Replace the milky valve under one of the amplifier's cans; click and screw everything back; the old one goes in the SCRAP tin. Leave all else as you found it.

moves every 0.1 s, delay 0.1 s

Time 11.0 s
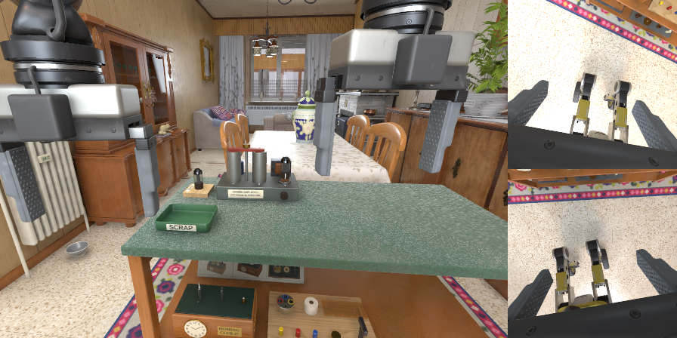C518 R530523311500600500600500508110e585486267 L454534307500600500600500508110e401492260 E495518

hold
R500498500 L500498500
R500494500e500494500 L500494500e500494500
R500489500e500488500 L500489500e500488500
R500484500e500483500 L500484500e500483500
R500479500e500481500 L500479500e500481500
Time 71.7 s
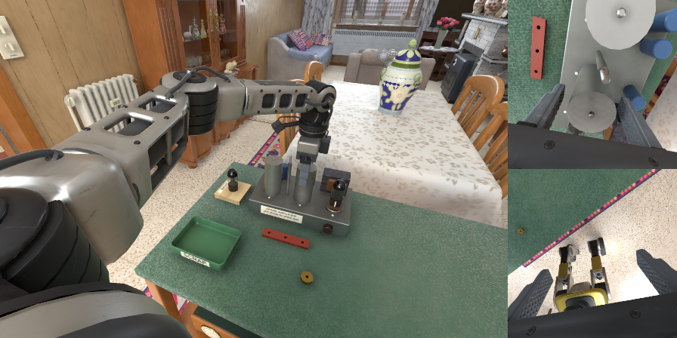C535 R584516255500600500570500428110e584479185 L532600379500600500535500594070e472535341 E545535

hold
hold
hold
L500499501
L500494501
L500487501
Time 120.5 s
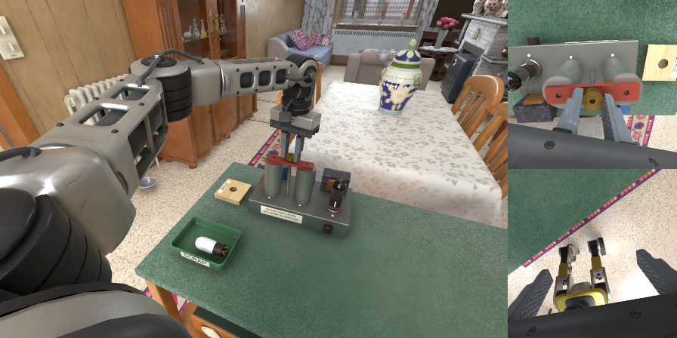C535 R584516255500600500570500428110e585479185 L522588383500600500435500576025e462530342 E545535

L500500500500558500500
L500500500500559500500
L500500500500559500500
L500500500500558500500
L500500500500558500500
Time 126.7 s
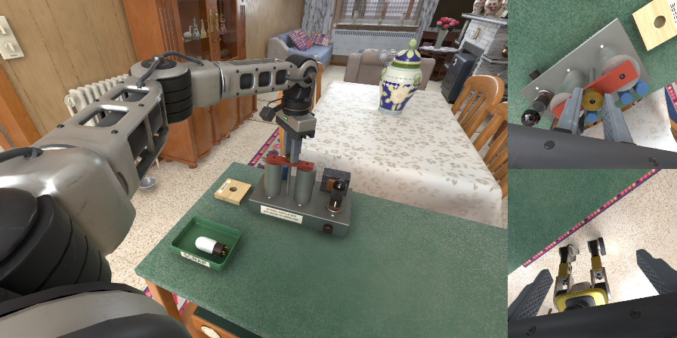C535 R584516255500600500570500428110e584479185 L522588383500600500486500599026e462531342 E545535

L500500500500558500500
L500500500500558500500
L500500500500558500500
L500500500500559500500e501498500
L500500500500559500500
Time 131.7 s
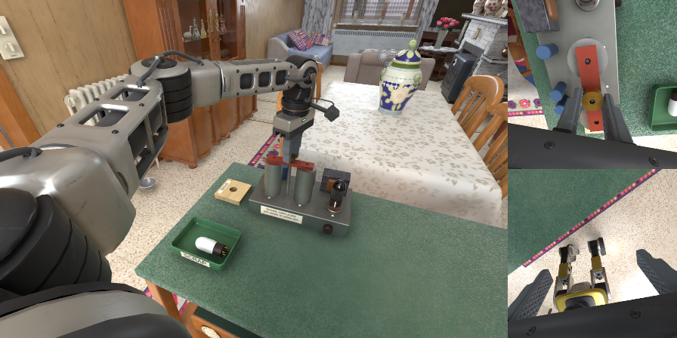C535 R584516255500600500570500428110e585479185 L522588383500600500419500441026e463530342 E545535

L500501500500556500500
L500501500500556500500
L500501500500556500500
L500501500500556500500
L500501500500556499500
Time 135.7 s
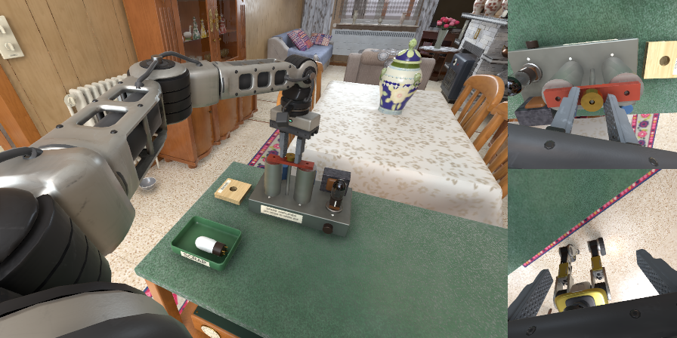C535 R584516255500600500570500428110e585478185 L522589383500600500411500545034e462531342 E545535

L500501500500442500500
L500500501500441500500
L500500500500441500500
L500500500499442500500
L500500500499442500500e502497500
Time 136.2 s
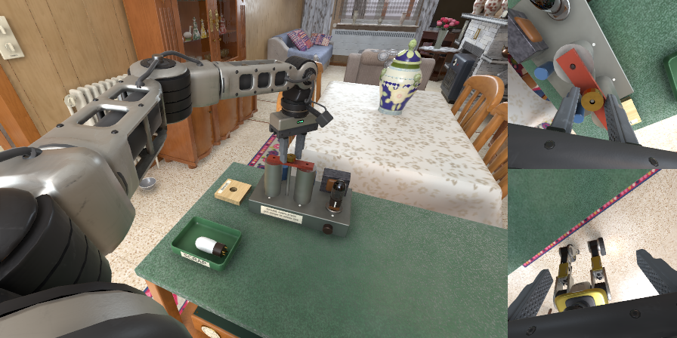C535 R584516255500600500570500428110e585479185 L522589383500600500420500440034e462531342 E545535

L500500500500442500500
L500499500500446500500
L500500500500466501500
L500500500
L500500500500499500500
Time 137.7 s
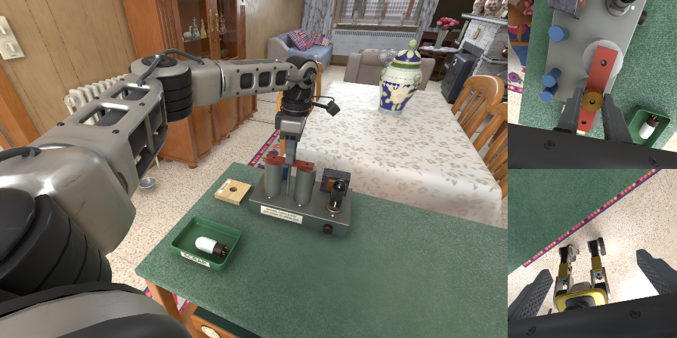C535 R584516255500600500570500428110e585479185 L522589383500600500451500413026e462531342 E545535

L500500500500554500500
L500500500500554500500e501497500
L500500500500554500500
L500500500500554500500
L500500500500555500500
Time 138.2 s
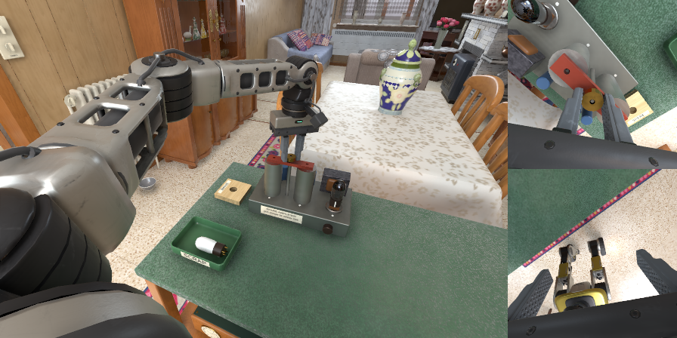C535 R584516255500600500570500428110e585479185 L522589383500600500400500498026e462530342 E545535

L500501500500555500500
L500501500500554500500
L500501500500554500500
L500501500500554500500
L500501500500555500500
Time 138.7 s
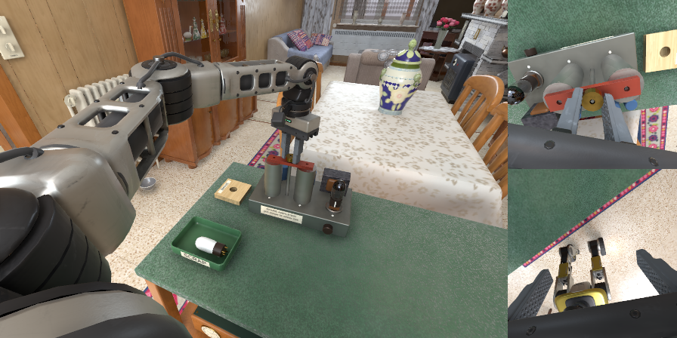C535 R584516255500600500570500428110e585479185 L522589383500600500448500585026e462532342 E545535

L500501500500555500500
L500501500500554500500
L500501500500554500500e500498500
L500501500500554500500
L500501500500555500500
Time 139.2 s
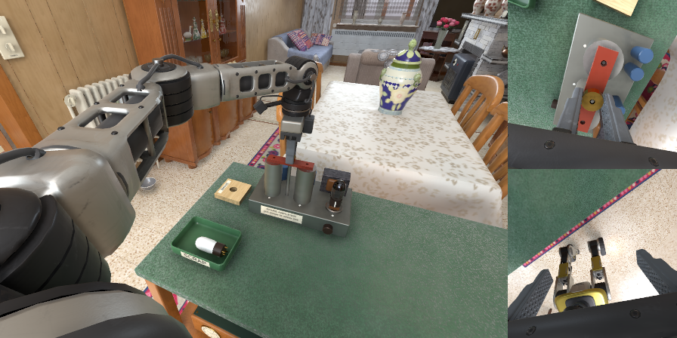C535 R584516255500600500570500428110e585479185 L522589383500600500548500588026e462532342 E545535

L500501500500555500500
L500501500500554500500
L500501500500552500500
L500501500500543500500
L500501500500533500500
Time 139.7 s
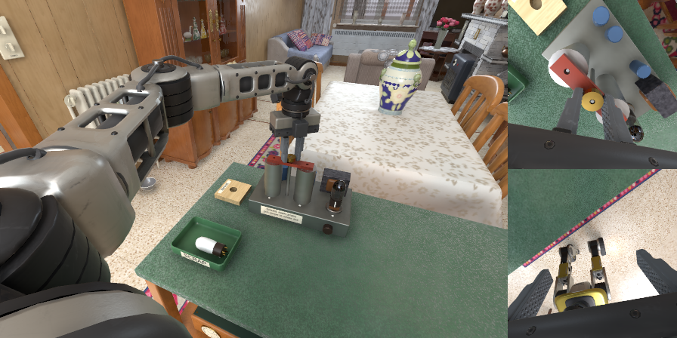C535 R584516255500600500570500428110e585479185 L522589383500600500600500507026e462533342 E545535

L500501500500528500500
L500501500500527500500
L500501500500528500500
L500501500500528500500
L500500500500528500500
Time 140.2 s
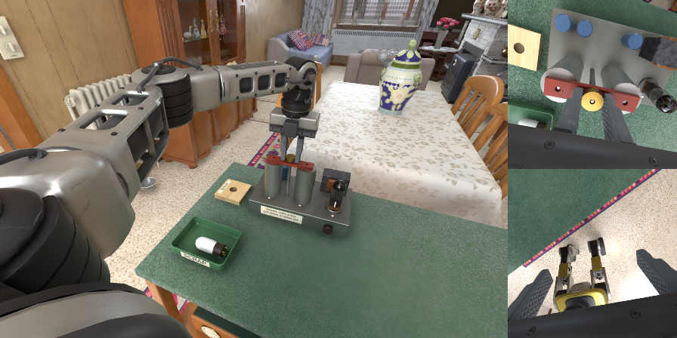C535 R584516255500600500570500428110e585479185 L522589383500600500589500454026e462533342 E545535

L500500500500526500500
L500500500500516500500
hold
hold
L500500500500502500535
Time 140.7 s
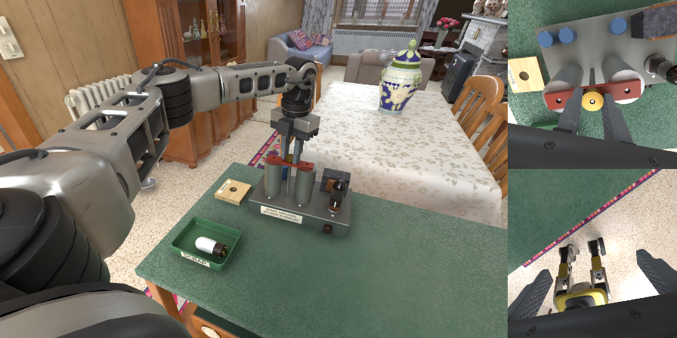C535 R584516255500600500570500428110e585479185 L522589383500600500572500431025e462533342 E545535

hold
hold
hold
L500498500
L500489499
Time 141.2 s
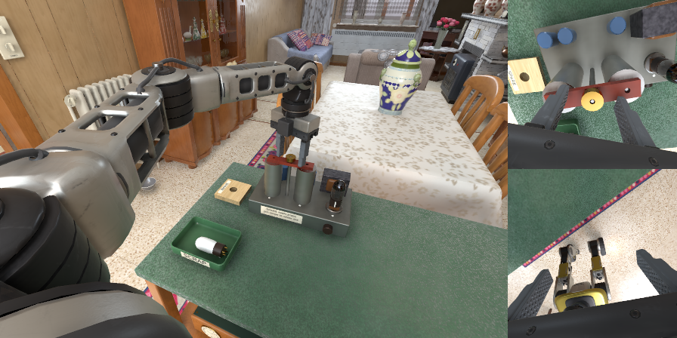C535 R584516255500600500570500428110e585479185 L522589383500600500571500430060e462533342 E545535

L498478497e496487499
L493471487
L488468477
L484468471
L483472469
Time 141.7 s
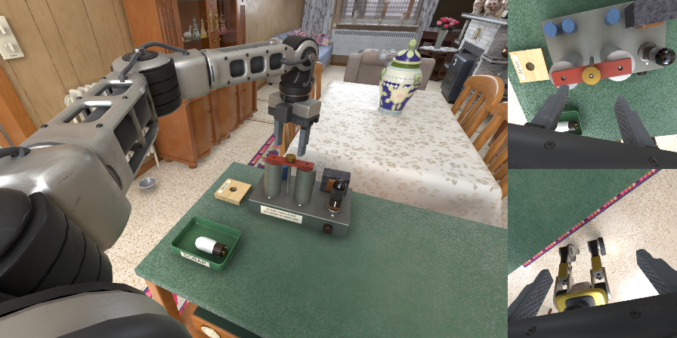C535 R584516255500600500570500428110e585479185 L518575376500600501571500430060e453527342 E545535

L486479473
L490486481
L495493490
hold
hold
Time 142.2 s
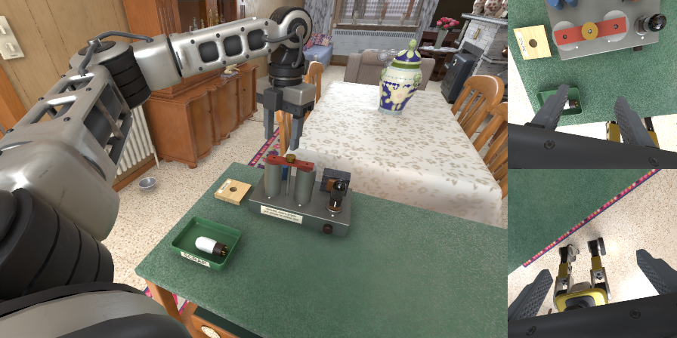C535 R584516255500600500570500428110e585479185 L512566365500600500571500430060e446525340 E545535

L500500500
hold
hold
hold
hold
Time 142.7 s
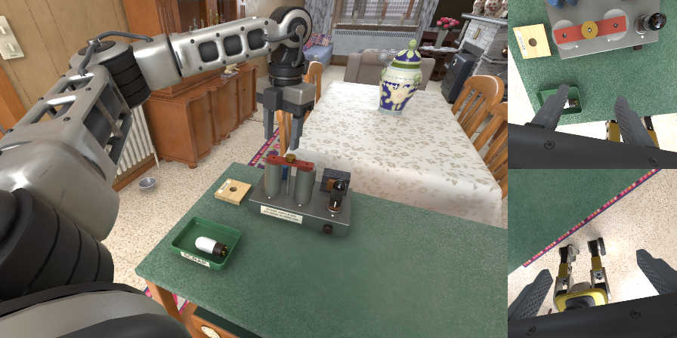C535 R584516255500600500570500428110e585479185 L512566365500600500571500430060e446525340 E545535

hold
hold
hold
hold
hold
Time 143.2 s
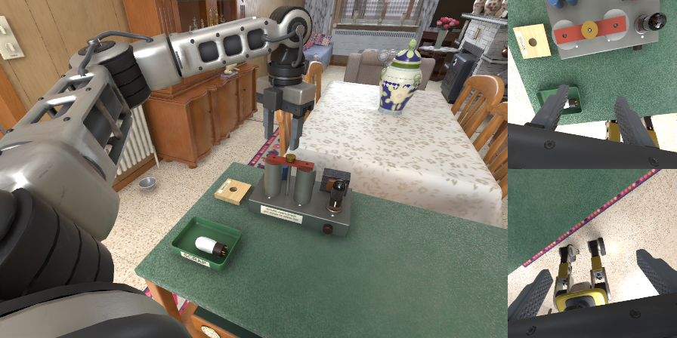C535 R584516255500600500570500428110e585479185 L512566365500600500571500430060e446525340 E545535

done
